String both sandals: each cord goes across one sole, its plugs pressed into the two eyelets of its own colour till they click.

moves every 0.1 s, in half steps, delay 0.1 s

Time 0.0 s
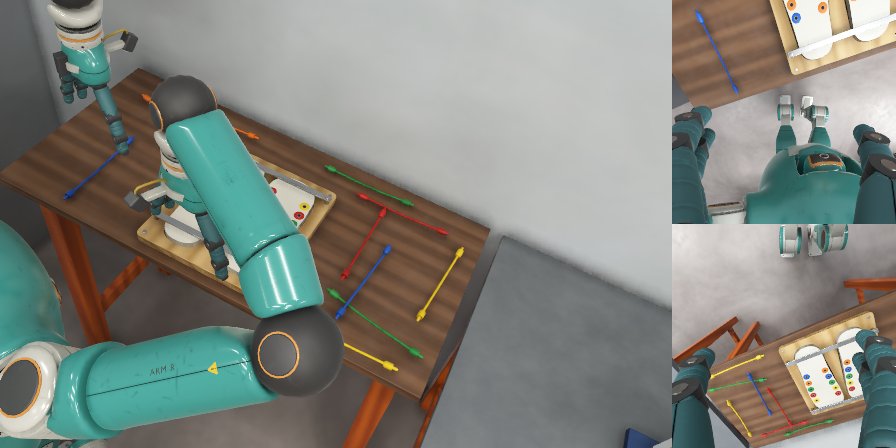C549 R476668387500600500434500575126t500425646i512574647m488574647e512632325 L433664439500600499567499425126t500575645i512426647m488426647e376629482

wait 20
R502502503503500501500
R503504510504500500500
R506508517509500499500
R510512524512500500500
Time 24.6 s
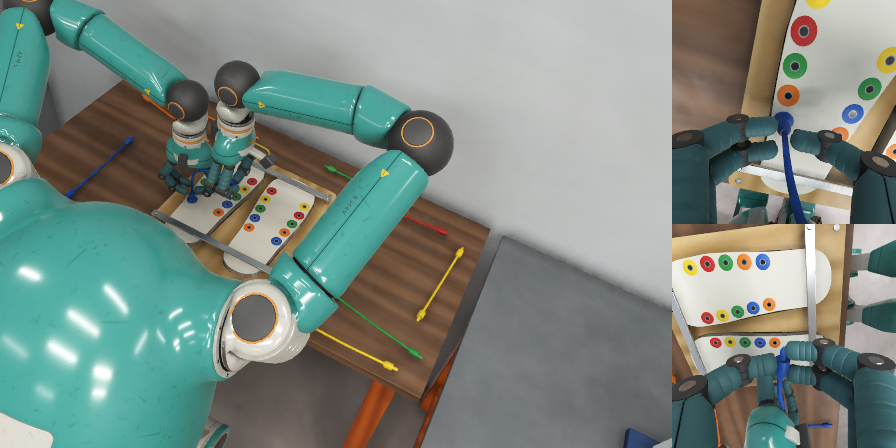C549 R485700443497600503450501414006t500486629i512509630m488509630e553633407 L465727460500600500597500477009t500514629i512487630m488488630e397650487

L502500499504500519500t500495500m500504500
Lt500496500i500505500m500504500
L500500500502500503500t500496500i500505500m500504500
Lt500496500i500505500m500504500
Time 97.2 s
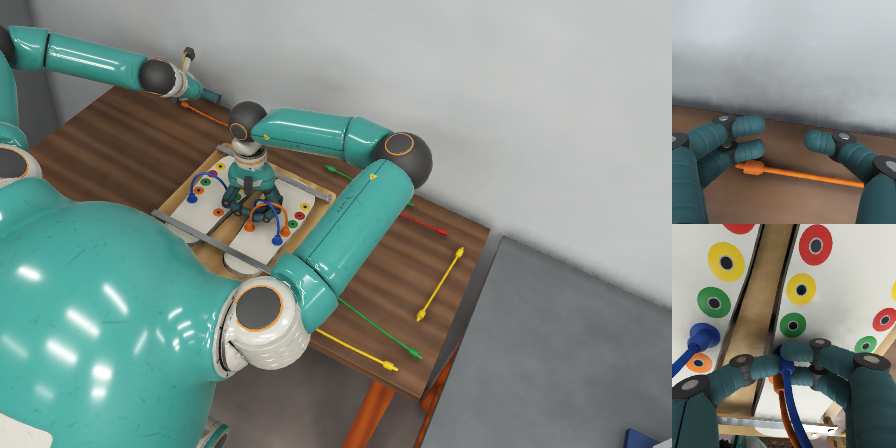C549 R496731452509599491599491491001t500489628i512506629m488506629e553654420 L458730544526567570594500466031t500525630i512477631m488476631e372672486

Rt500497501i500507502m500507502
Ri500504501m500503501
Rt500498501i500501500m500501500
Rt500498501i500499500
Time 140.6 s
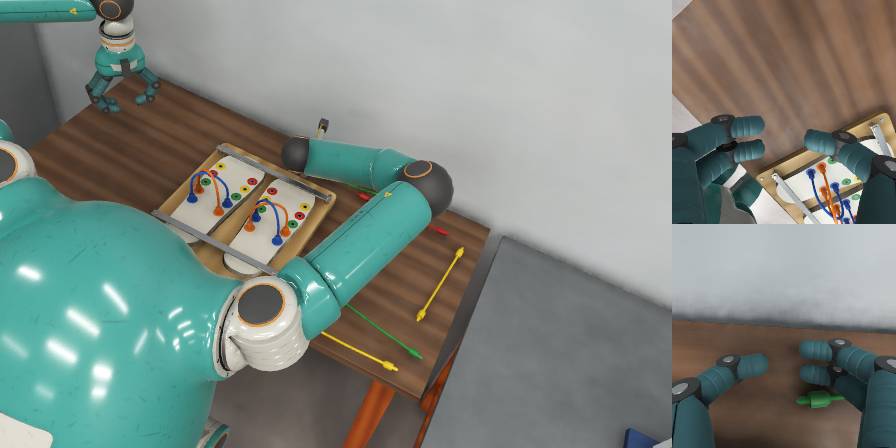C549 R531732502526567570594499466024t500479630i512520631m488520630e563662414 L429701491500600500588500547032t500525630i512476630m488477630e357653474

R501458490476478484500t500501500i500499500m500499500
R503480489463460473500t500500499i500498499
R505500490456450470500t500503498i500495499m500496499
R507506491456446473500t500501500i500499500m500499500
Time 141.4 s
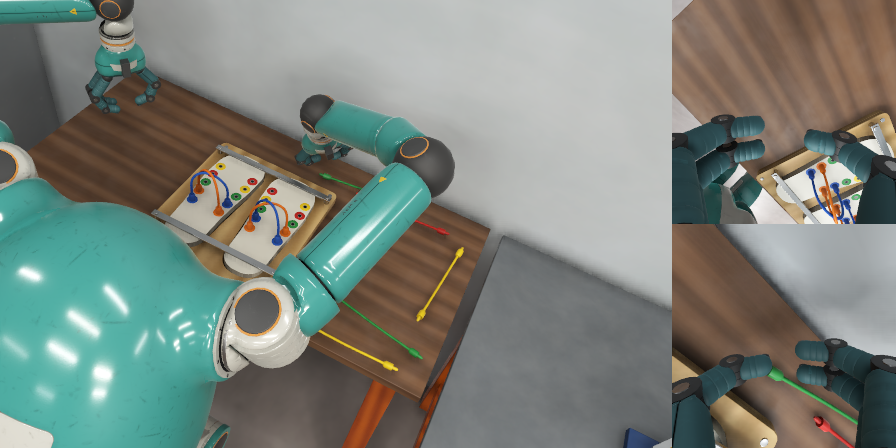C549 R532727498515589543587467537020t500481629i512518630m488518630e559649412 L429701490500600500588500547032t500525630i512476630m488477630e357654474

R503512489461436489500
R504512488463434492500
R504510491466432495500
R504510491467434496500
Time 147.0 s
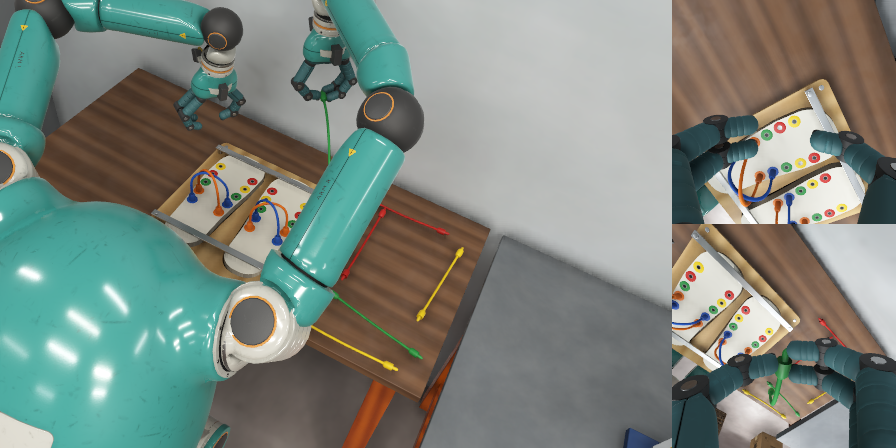C549 R521673480504600497597497526006t500487629i512511630m488510631e540626412 L470704489489599509585505553042t500531630i512471630m488471630e402651487

R476490479501570495500
R475496478503572493500
R478498478503570493500
R478500478503570493500e505496492
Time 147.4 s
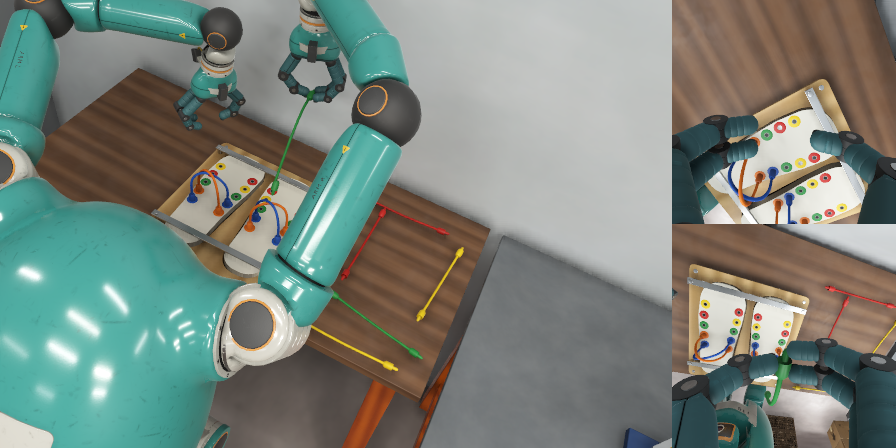C549 R517671476506600496598493479006t500487629i512511630m488510631e539623409 L470704489489599509585505553042t500531630i512471630m488471630e402651487

R478500478503570493500e509500495
R480500479503570493500e506498494
R478500478505570492500e504498495
R478502478505570492500e505502497
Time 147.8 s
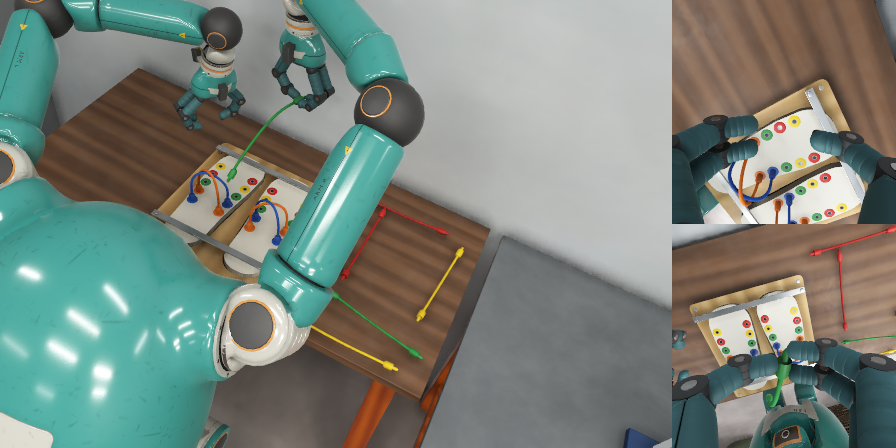C549 R511671471508600494569491428006t500487629i512511630m488510631e539622407 L470704489489599509585505553042t500531630i512471630m488471630e402651487

R478502478505570492500e502498496
R478506478505572492500e503500498 L502500499
R475510478505570492500e505504501
R478520478505568492500e508508502
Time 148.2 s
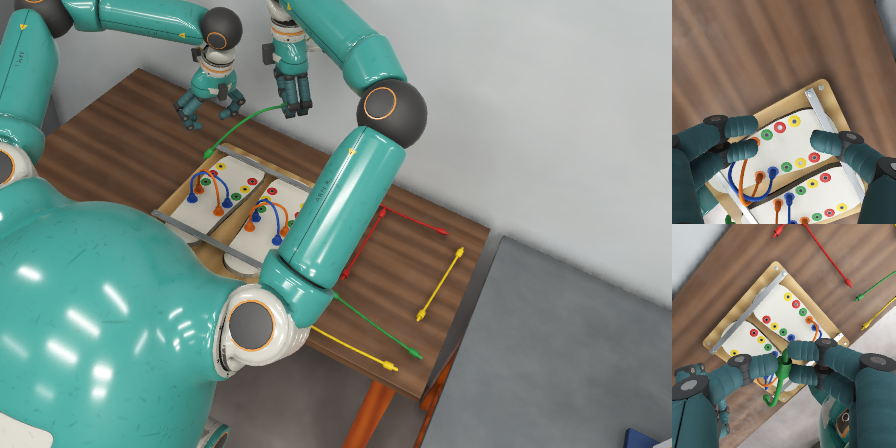C549 R507672467509599494529491405006t500487629i512511630m488510631e540621407 L470704489489599509585505553042t500531630i512471630m488471630e402651487

R480524479505566492500e509512504
R482526483505558492500e507508503
R485524486504548495500e507508503
R489520490504534495500e509512507
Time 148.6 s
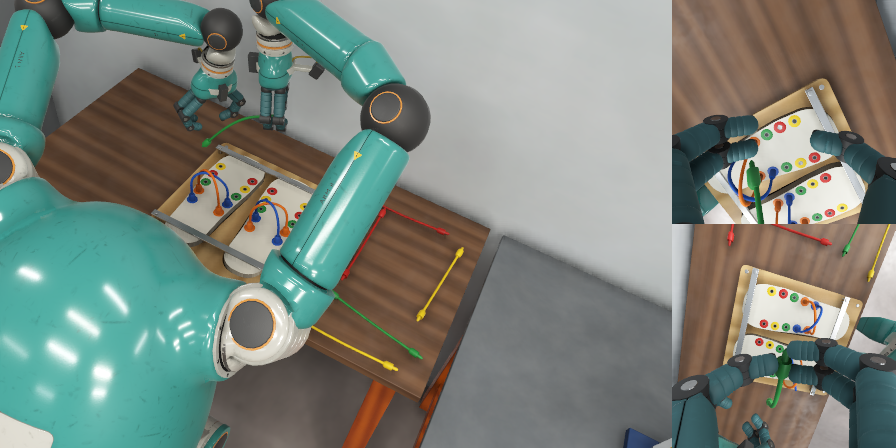C549 R503677462511599492481494402006t500487629i512511630m488510631e542623408 L470705489489599509585505553042t500531630i512471630m488471630e402651487

R493514492502524496500e506510506
R495506496
R499502498500504500500
R500500500
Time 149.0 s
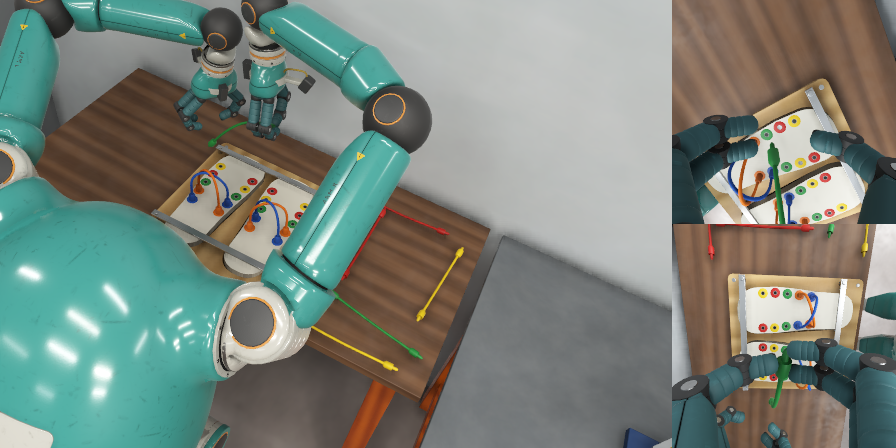C549 R501680460511599492462497407006t500487629i512511630m488510631e543625409 L470705489489599509585505553042t500531630i512471630m488471630e402651487

hold
L500502500t500494500i500504500m500504500
L503508489500496500500t500493500i500505500m500505500
L505514478498492501500i500505500m500505500
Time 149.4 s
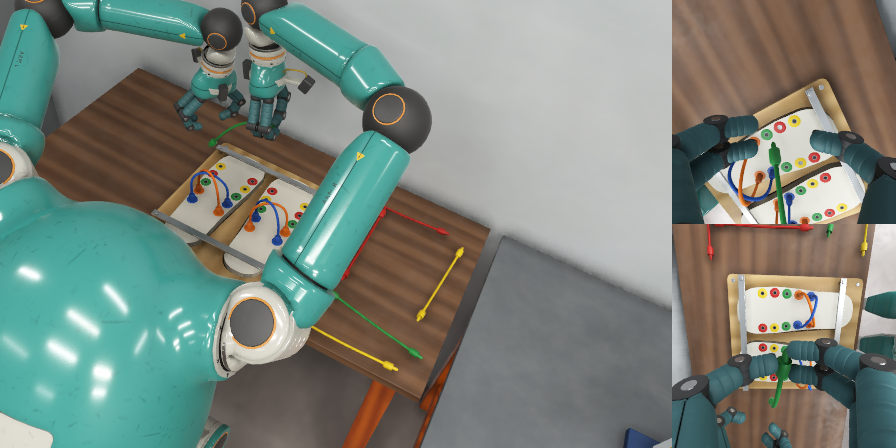C549 R501680460511599492462497408006t500487629i512511630m488510631e543625409 L470705489489599509585505553040t500529630i512472630m488471630e402651487

L509518472497492499500i500505500m500505500
L510520470499494498500i500505500m500505500
Rm500494497 L511520475500496500500t500499500i500505500m500505500
L509518480500496500500t500498499i500505500m500505500
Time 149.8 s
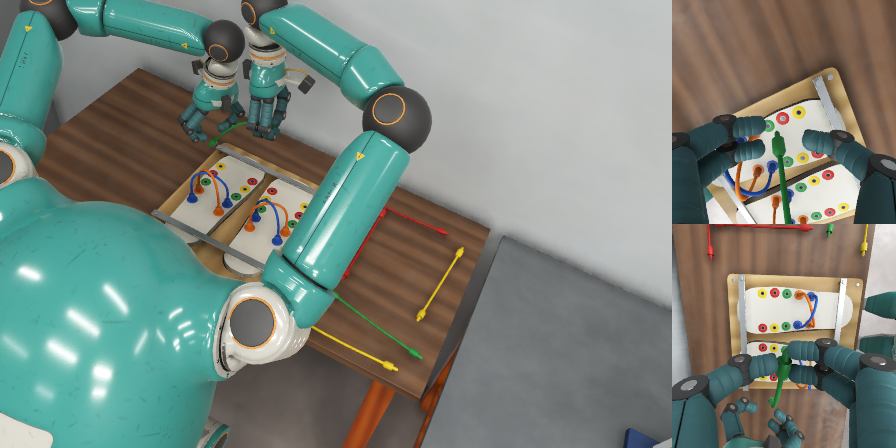C549 R501680460511599492462497408006t500487629i512511630m488510631e543625409 L472708483489599507582505557028t500524630i512478630m488478630e404652487

L508516486t500497499i500505500m500505500
L507512491t500496500i500505500m500505500
L502506496t500496500i500505500m500505500
Lt500496500i500505500m500505500
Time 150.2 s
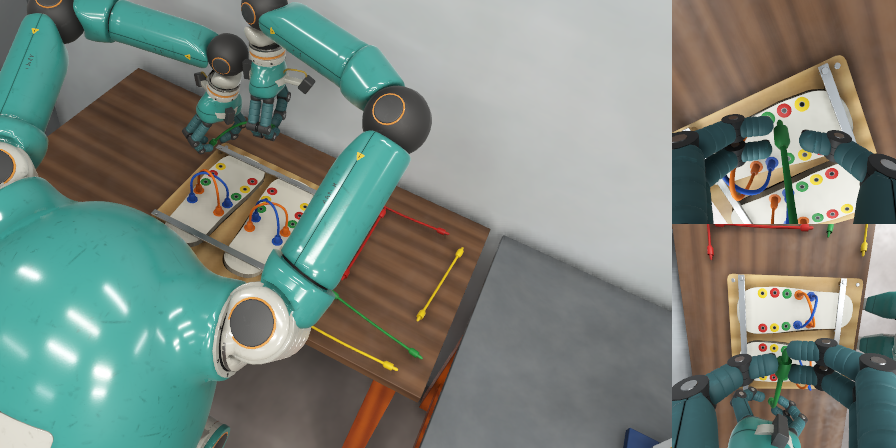C549 R501680460511599492462497408006t500487629i512510630m488510630e543625409 L474712480489599507581505559020t500521629i512484630m488483630e406653488

Lt500496500i500505500m500505500
Lt500496500i500505500m500505500
Lt500496500i500505500m500505500
Lt500496500i500505500m500505500
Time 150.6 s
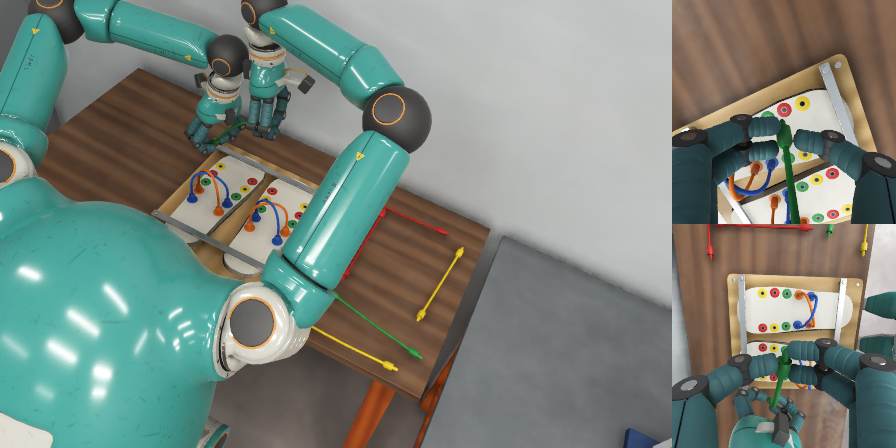C549 R501680460511599492462497408006t500487629i512510630m488510630e543625409 L474712480489599507581505559009t500516630i512490630m488489631e406653488

Lt500501500i500500499m500505500
Lt500499499i500502499m500500499
Lt500496497i500504497m500501498
Lt500494497
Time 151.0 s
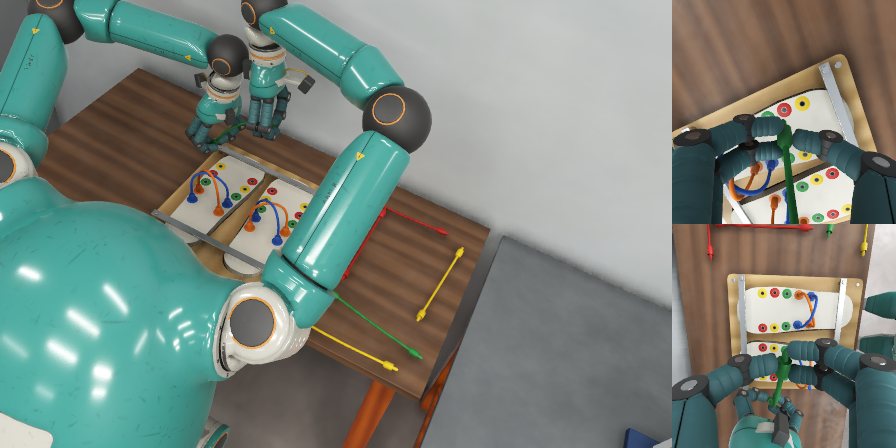C549 R501680460511599492462497408006t500487629i512510630m488510630e543625409 L474712480489599507581505559005t500515630i512491631m488494631e406653488

Lm500502499
Li500505498m500503499
R500502500 L500500500499502498500
R493514497502502503500 L498506497493516500500
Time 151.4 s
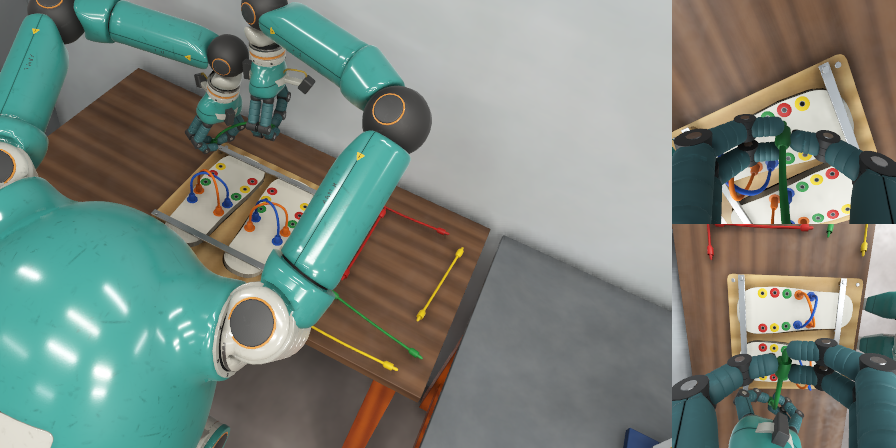C549 R501680460511599492462497408006t500487629i512510630m488510630e543625409 L474712480489599507581505559003t500513629i512492630m488494630e406653488

R486530492506506506500e517516501 L496510493486532499500t500496498
R478544490507508508500e525528506 L495514491480546498500
R474552488508508509500 L495518491479554496500
R471554487508510509500 L496520489477558493500
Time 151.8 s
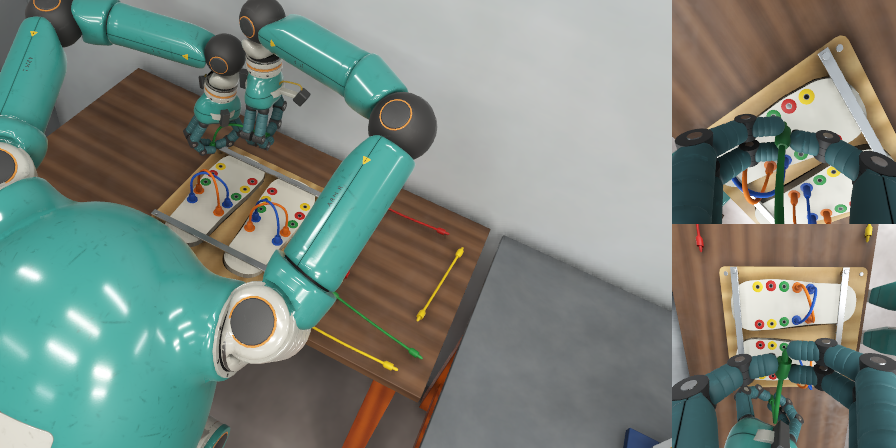C549 R498686459508600494459498409006t500487629i512510630m488510630e546628409 L473714479491600500592509539002t500512628i512492631m488494629e404656489

R473554486508510509500 L494522487477558493500t500496499i500506497
R477548488507508508500 L491530485480554491500i500507496m500503499
R480540491507508508500 L489540481482546490500t500495498e480528505
R484530493504506507500 L491540482486534492500
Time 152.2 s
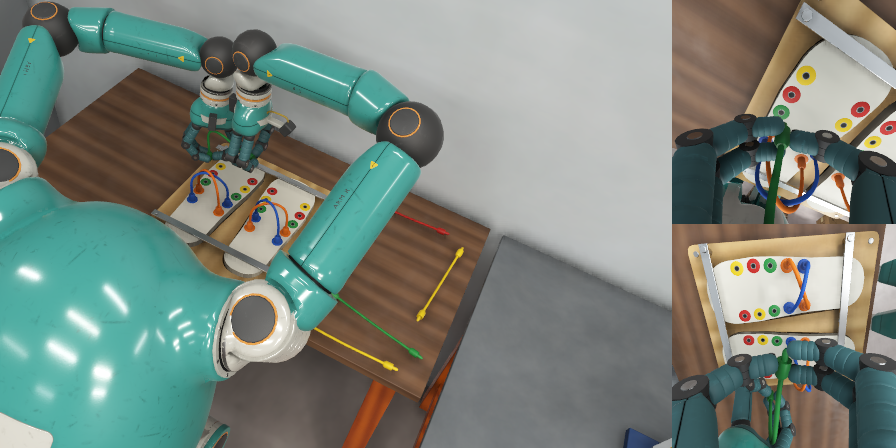C549 R492697456501600500453500412006t500487629i512511630m488510630e549632409 L471719476494599487600506496001t500512629i512492631m488494630e401663490

R488522496503504505500 L493532485492522495500t500496498
R493512497 L495518491496512498500t500496499
hold
R500500500 L500500500m500502500
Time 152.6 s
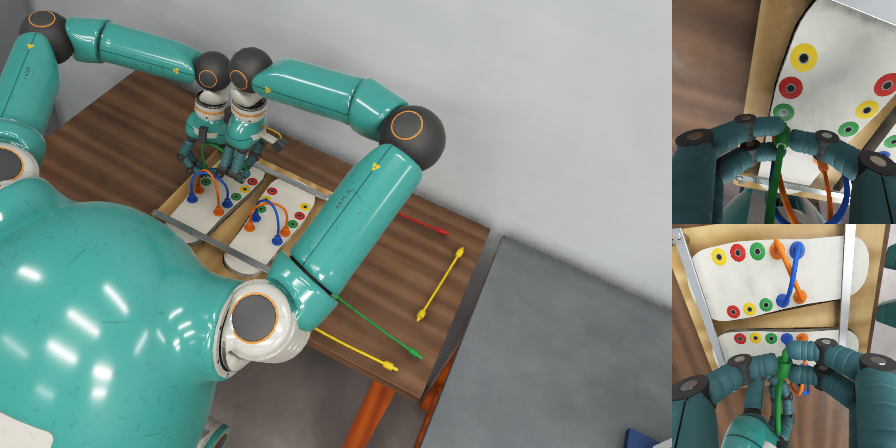C549 R489702455497600502450501414006t500487629i512510630m488510630e550633410 L470726472495598481597501477001t500512629i512492631m488495630e398668491

hold
L501502502
L502510503502500503500
L502520503506500506500
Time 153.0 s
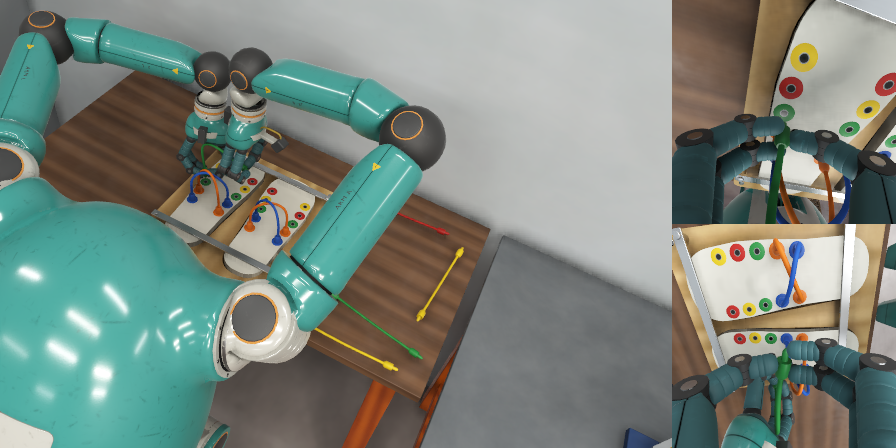C549 R489702455497600502450501414006t500487629i512510630m488510630e550633410 L470727473495598481597501477001t500512629i512492631m488495630e399668491

L502520499
L500514496
L500510496501500502500
L501510497
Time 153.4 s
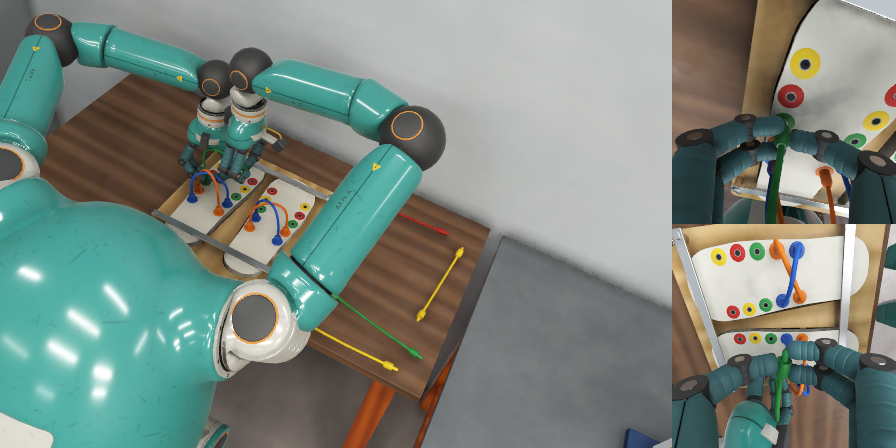C549 R489702455497600502450501414006t500487629i512510630m488510630e550633410 L470730472493598483597504477001t500512629i512492631m488495630e400669491

L502512499i500508495m500502498
L501514502m500503498
L501514502t500495498i500508496
Li500508496m500503499
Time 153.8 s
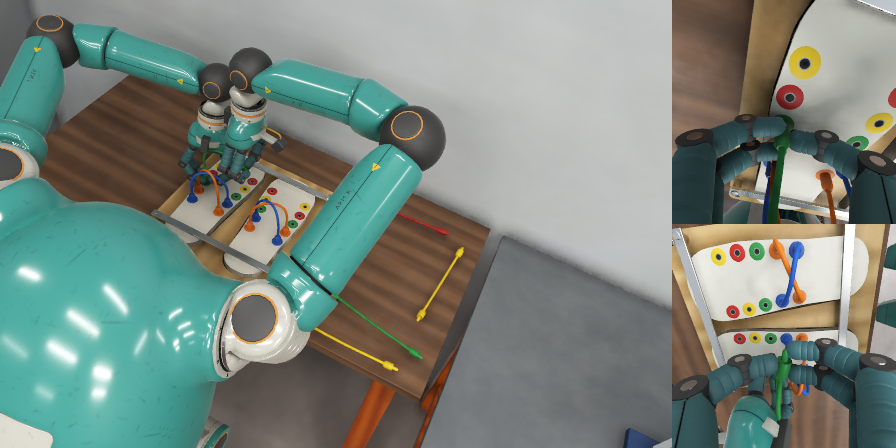C549 R489702455497600502450501414006t500487629i512510630m488510630e550633410 L470731472492598484597504477000t500511629i512493630m488495630e401670491

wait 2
Lt500498499i500504498m500501499
Lt500500501i500501500m500499500
Lt500502500i500499500m500498500
Lt500503500i500498500m500497500
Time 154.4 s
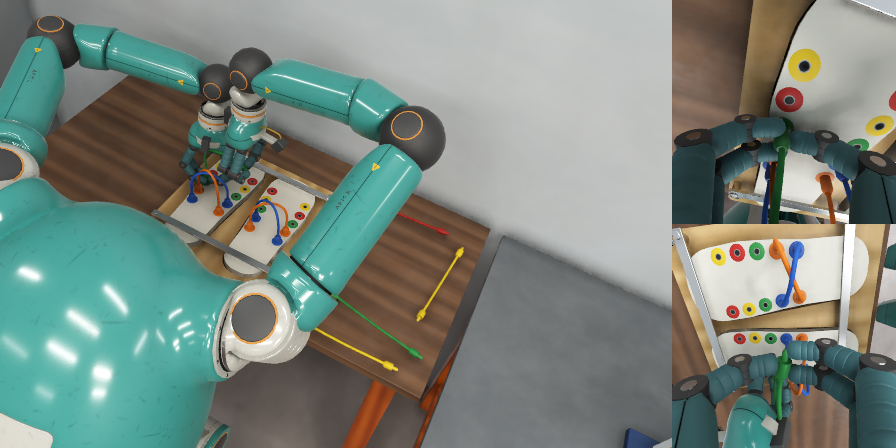C549 R489702455497600502450501414006t500487629i512510630m488510630e550633410 L470732472492598484597504477000t500512628i512492629m488496629e401670491

Lt500503500i500497501m500496501
Lm500497501
Lt500499500m500498501
hold
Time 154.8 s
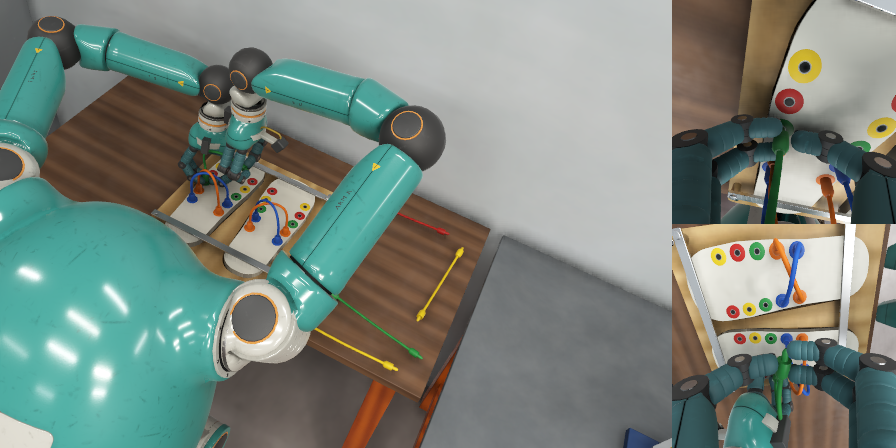C549 R489702455497600502450501414006t500487629i512510630m488510630e550633410 L470733472492598484597504477006t500515628i512490629m488492629e401670491

L500498500502500499500i500499501m500499500
L500490500505500497500
L501478502514500492500
L499468503525500487500
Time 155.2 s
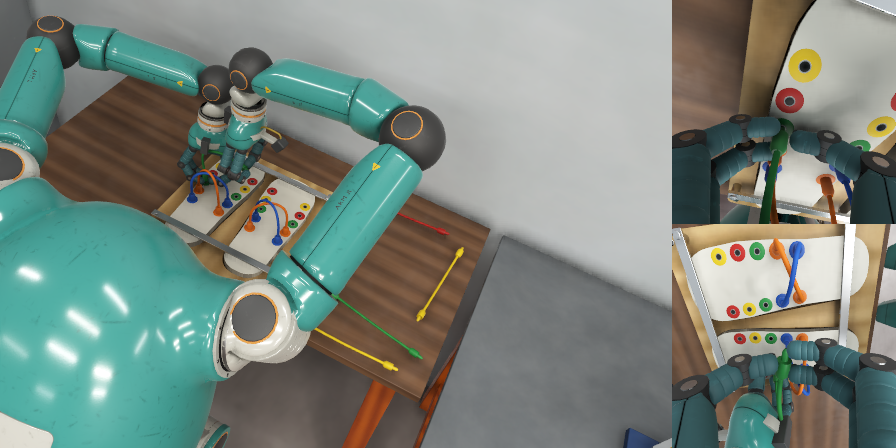C549 R489702455497600502450501414006t500487629i512510630m488510630e550633410 L470732472493599485597504477006t500513628i512489630m488491630e401670491

L497470502525500487500
hold
Lm500501500
Li500501499
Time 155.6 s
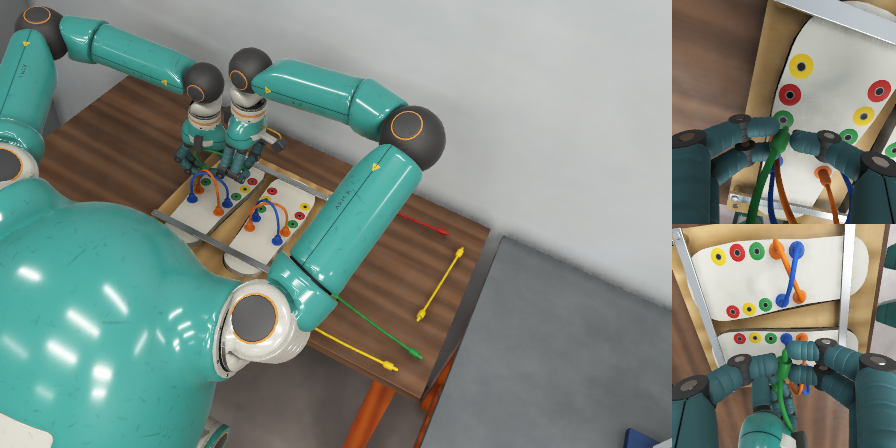C549 R489702455497600502450501414006t500487629i512510630m488510630e550633410 L470727473500600500597500478006t500513628i512488630m488491630e397665490

hold
hold
Lt500508501i500492500m500488500
Lt500514502i500485500m500481500
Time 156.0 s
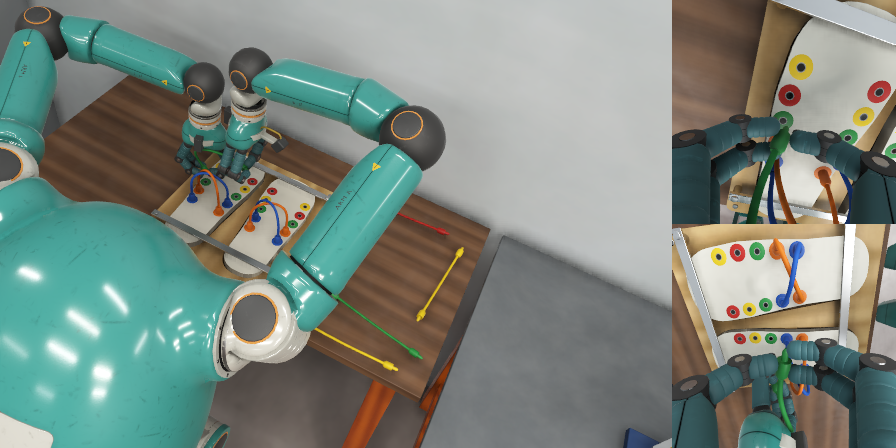C549 R489702455497600502450501414006t500487629i512510630m488510630e550633410 L470727473500600500597500478006t500514628i512488629m488491630e397665490

Lt500512502m500485501
Lt500505501i500494501m500493501
Lt500501500
Lt500499499m500501500
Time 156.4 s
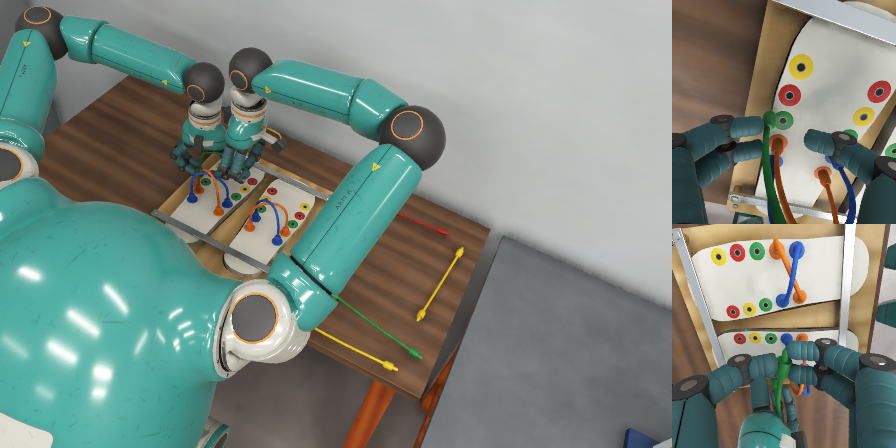C549 R489702455497600502450501414006t500487629i512510630m488510630e550633410 L470727473500600499597500478033t500526630i512475630m488476630e397665490

Lm500501500
hold
L500498500
L500494500
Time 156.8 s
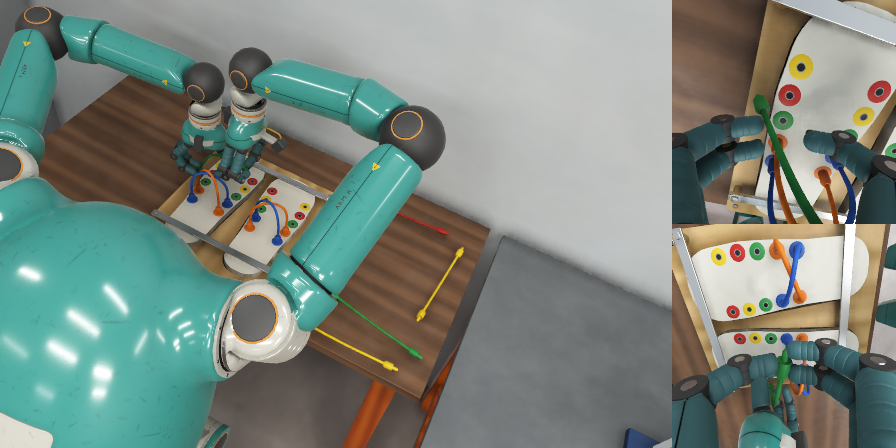C549 R489702455497600502450501414006t500487629i512510630m488510630e550633410 L470727473500600499597500477031t500525629i512476631m488476631e397665490

L500490500
L500490500
L500494500
hold
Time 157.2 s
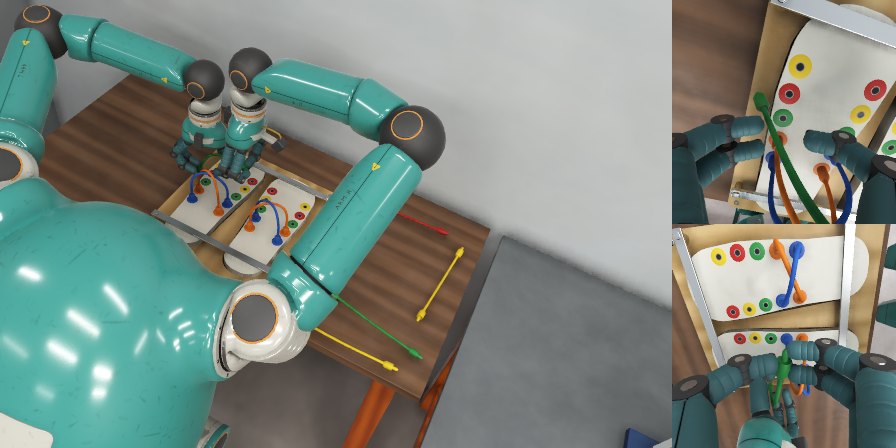C549 R489702455497600502450501414006t500487629i512510630m488510630e550633410 L470725473500600500597500477031t500525629i512476631m488476631e397665490

hold
R503472501 L500498500t500505500i500496500m500495500
R507440500 L502494503i500495500
R520416498499498498500 L506482522503500501500
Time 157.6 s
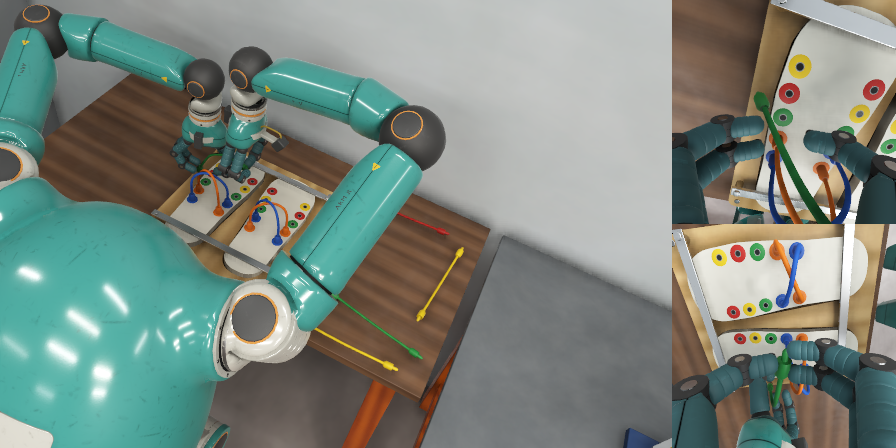C549 R489700455497600502450501414006t500487630i512510630m488510630e550632409 L470725473500600499597500477033t500526629i512475631m488475631e397664490

R534408498497496495500e509490483 L510472543503494501500t500502500m500498500
R537422515491488489500e488496507 L507458550504472502500
R533450531485482483500 L503450547506448506500e512464493
R527478530485484483500 L498452536510436508500
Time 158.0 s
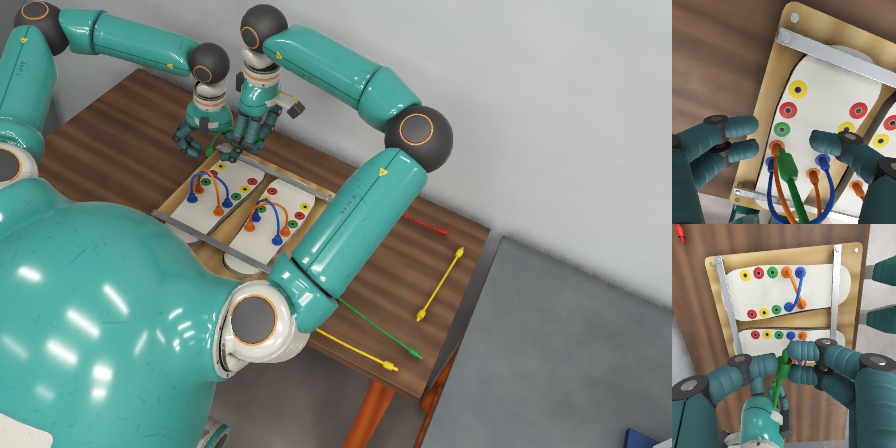C549 R496682456501600500454500411006t500487630i512510630m488510630e550629407 L472718481499600501599501486041t500530629i512471631m488471631e398662490

R527500518488488488500 L495456526511434507500
R521506508493494492500 L494464518510442505500
L495468515509450504500
L496476512509460504500
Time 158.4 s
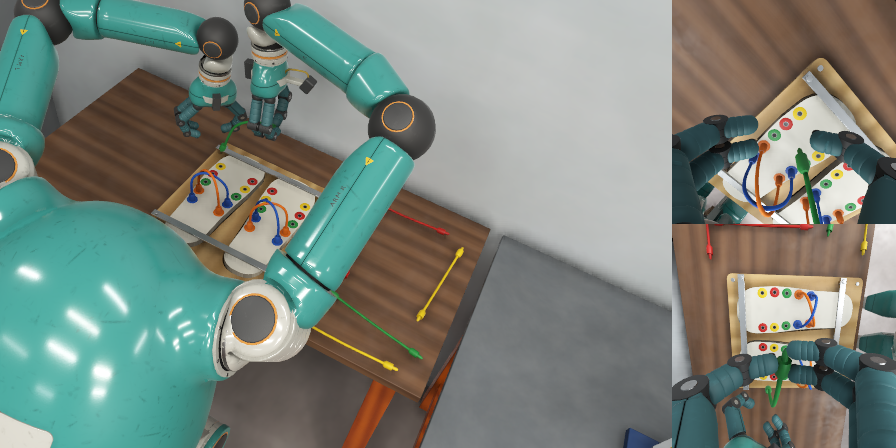C549 R502680460511599491462496408006t500487630i512510630m488510630e545630411 L470709487492600506594505533042t500530629i512471631m488471631e400655488

L499482510507472503500
L500490504503486501500
hold
hold
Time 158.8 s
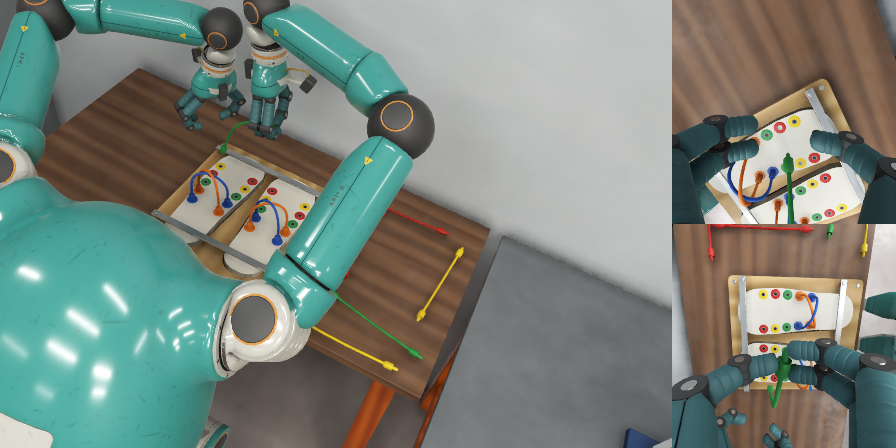C549 R502680460511599491462496408006t500487630i512510630m488510630e545630411 L470705489489599508585505553042t500530629i512471631m488471631e402652488

hold
hold
hold
hold
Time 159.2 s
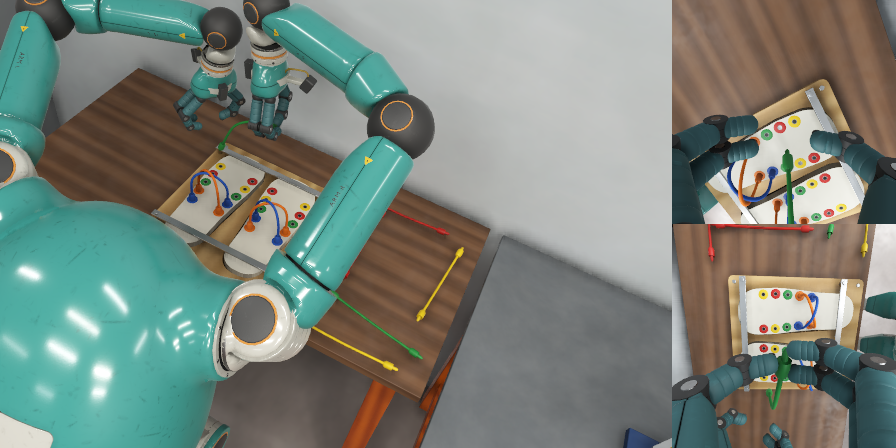C549 R502680460511599492462496408006t500487630i512510630m488510630e545630411 L470705489489599508585505553042t500530629i512471631m488471631e402652488

hold
L511510491498504497500t500495500i500503500m500503500
L522520482493508492500t500493500i500505500m500505500
L528524476491510489500i500505500m500505500
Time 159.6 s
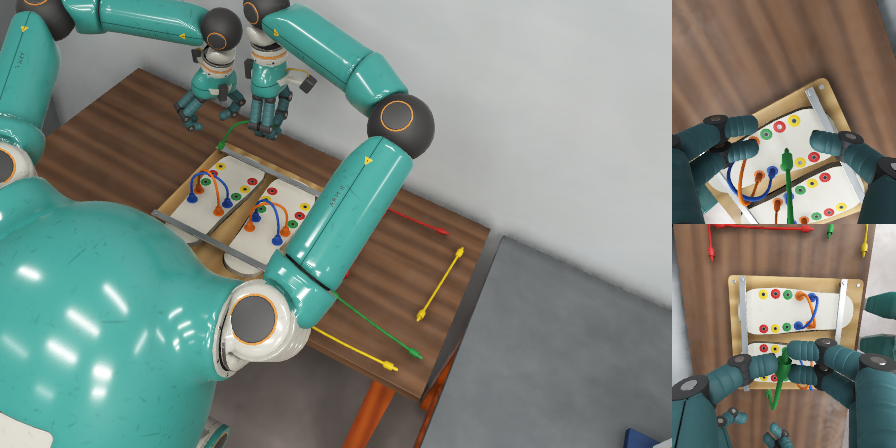C549 R501680460511599492462497408006t500487630i512510630m488510630e545630411 L471705488490599508585504552040t500529629i512472631m488472631e402653488

L528526474491510489500i500505500m500505500
L522524475492508491500i500505500m500505500
L516520476494504494500t500499500i500505500m500505500e507504500
Ri500495497m500495497 L510516482498502497500t500498500i500505500m500505500
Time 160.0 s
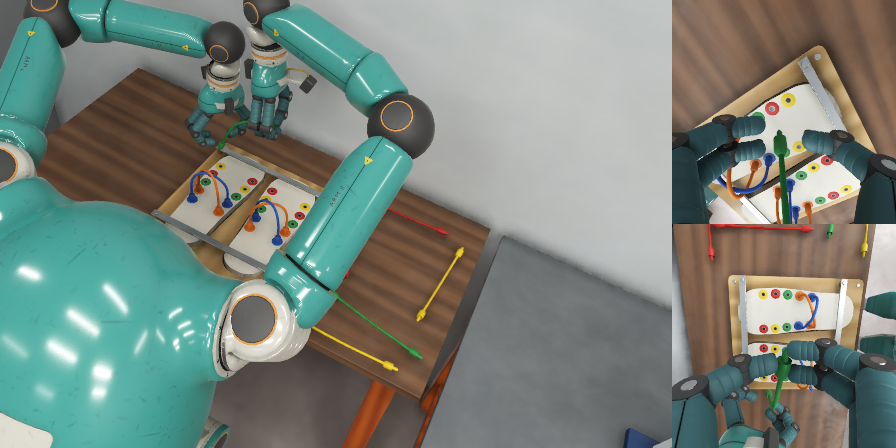C549 R502680460511599492462496408006t500487630i512510630m488510630e545630411 L477711483498600502589501546028t500523629i512478631m488478631e404657489

L506510487498502497500t500497500i500505500m500505500
L503504493t500496500i500505500m500505500
L501502497t500496500i500505500m500505500
Lt500496500i500505500m500505500
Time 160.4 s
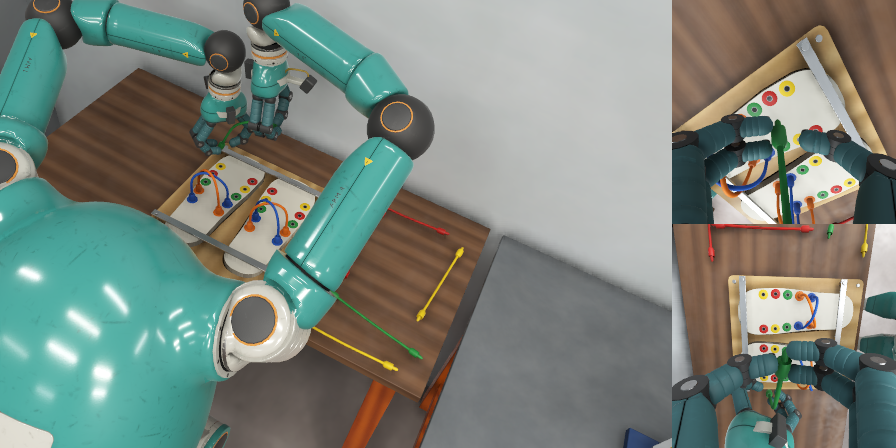C549 R502680460511599492462497408006t500487630i512510630m488510630e545630411 L478713480500600500589500545019t500521630i512484631m488484631e404657489

Lt500496500i500505500m500505500
Lt500496500i500505500m500505500
Lt500496500i500505500m500505500
Lt500496500i500505500m500505500
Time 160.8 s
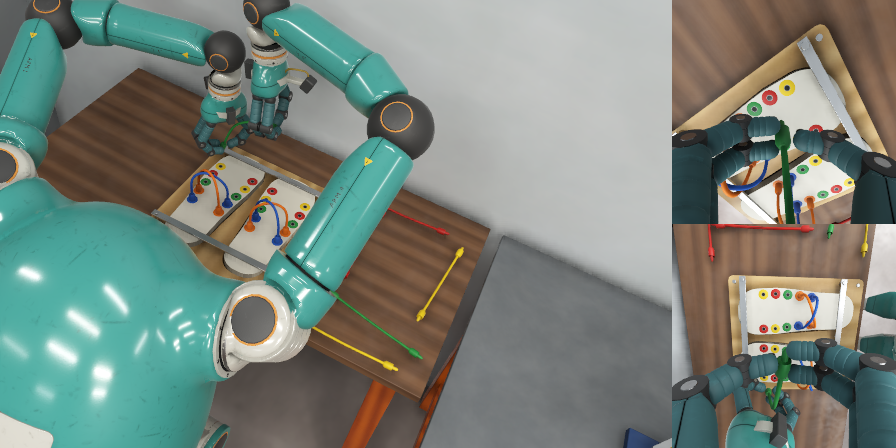C549 R502680460511599492462497408006t500487630i512510630m488510630e545630411 L478713480500600500589500545009t500516630i512489631m488490631e404657489

Lt500500499i500503500m500505500
Lt500498498i500502498m500501499
Lt500496497i500503497m500502498
R497504499 L500500500500504500500t500495497
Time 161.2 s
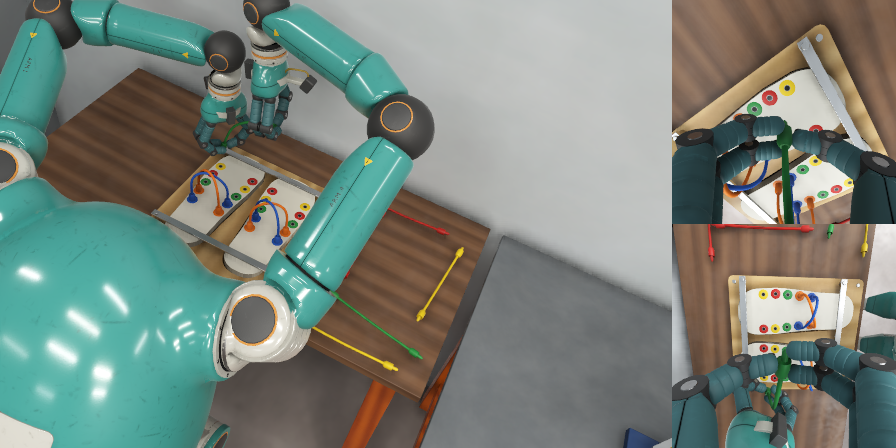C549 R502680460511599492462496408006t500487630i512510630m488510630e545630411 L478713480500600500589500545004t500514629i512492631m488493631e404657489

R488520496504502502500 L491506496496520500500
R480540491507506508500 L483512491489538502500t500495498i500505498m500503498
R471558487509510511500 L478514490485552502500
R465568484510512513500 L477518488483560499500t500496499
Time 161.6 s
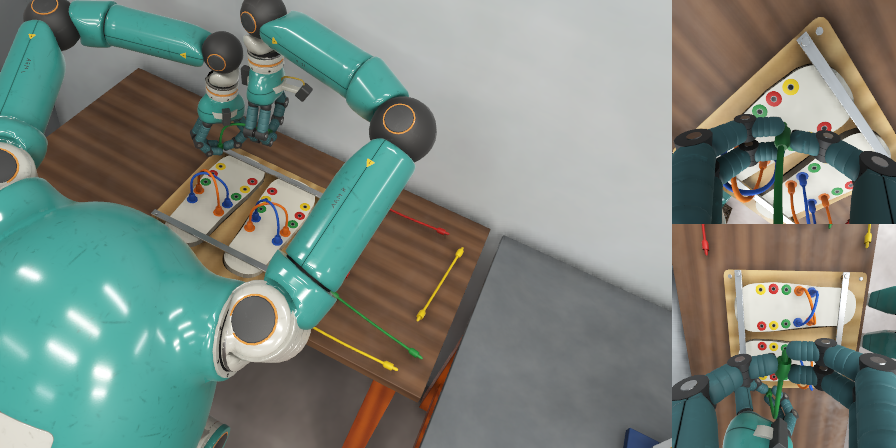C549 R498686459508600495459498409006t500487630i512510630m488510630e548632411 L476715479499600495596502526002t500512628i512492631m488494630e402660490

R464564482509512511500 L475530482484560496500t500496499i500506497m500503499
R470556485508510509500 L476540479486554497500
R477546488507508508500e509508499 L483540480489538497500t500495498i500507496m500504498
R483534491504506507500 L490536483492522498500m500504498
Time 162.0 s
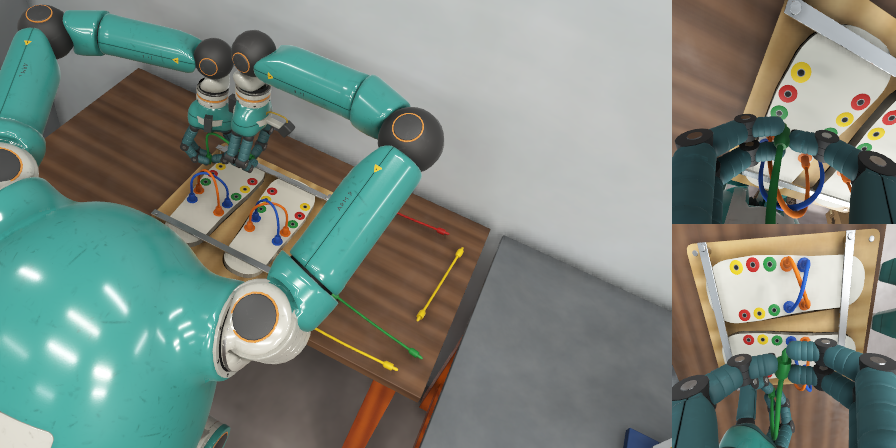C549 R492698456501600500452500412006t500487630i512510630m488510630e551635411 L471721475497599486599501488001t500512629i512492631m488494630e398665490

R491516496 L495520491497510499500
R497506499501500502500 L499506498i500508496
L502500499t500495498
Li500508495
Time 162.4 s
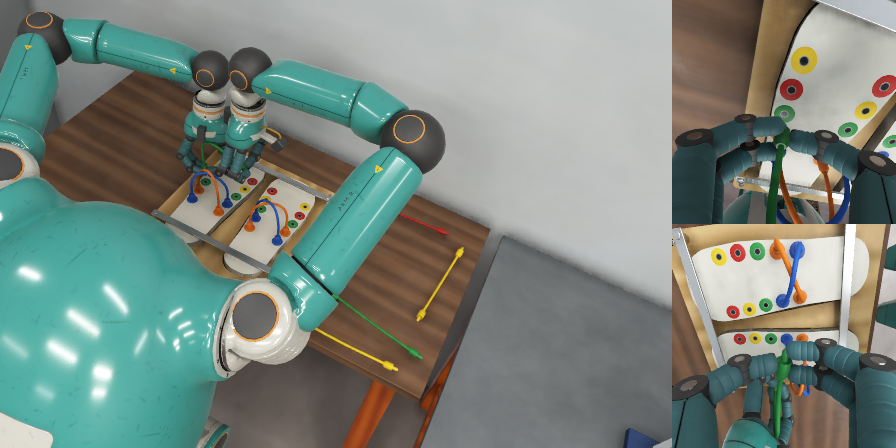C549 R489702455497600502450501413006t500487630i512510630m488510630e551636411 L470726473497598483597499478001t500512629i512492631m488495630e397668491

hold
Lt500494497
L500506500502500503500
L503520501507502508500
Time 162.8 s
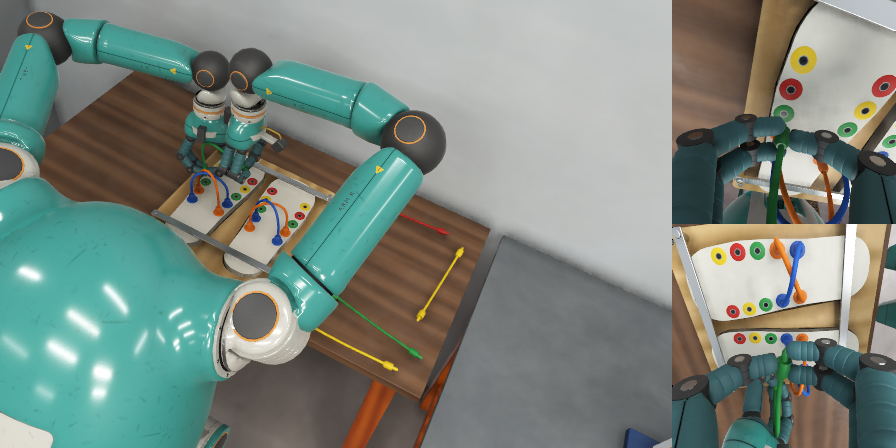C549 R489702455497600502450501413006t500487630i512510630m488510630e551636411 L470726473496598483597500478001t500511629i512493631m488495630e397668491

L502524499509502507500
L500520496505500504500
L499514494
L501510497
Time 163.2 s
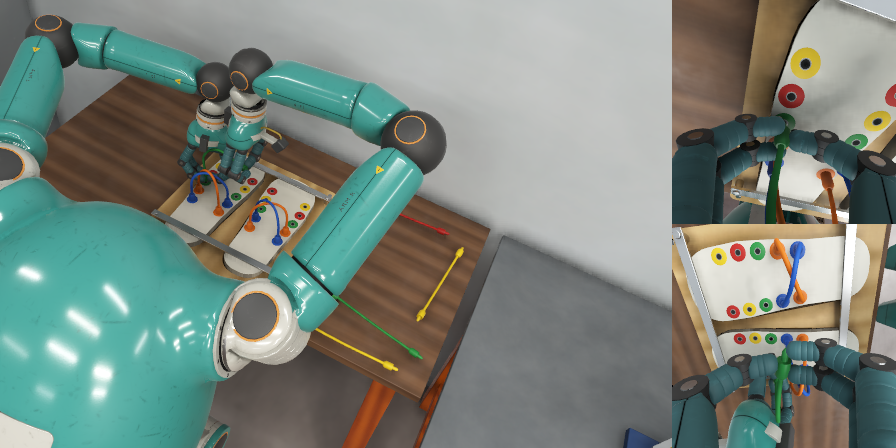C549 R489702455497600502450501413006t500487630i512510630m488510630e551636411 L470730472492599487597504477001t500511629i512493631m488495630e400670491

L502510499
L503514501
L501514502
Rt500506496i500496498m500496498 L500512500
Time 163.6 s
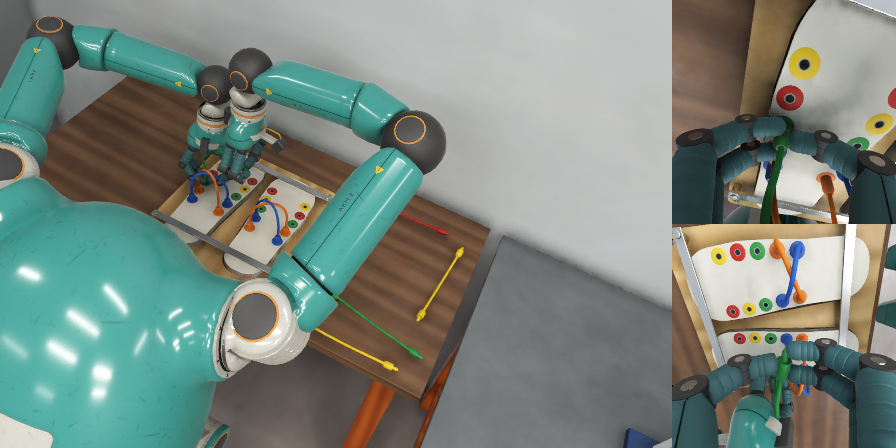C549 R489702455497600502450501413006t500487630i512510630m488510630e551636411 L470732472493599487597504477000t500511628i512493629m488496629e401670491

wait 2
Lt500498500i500504499m500501500
Lt500500501i500501500m500501500
Lt500502500i500499500m500498500
Lt500503500i500497500m500497500
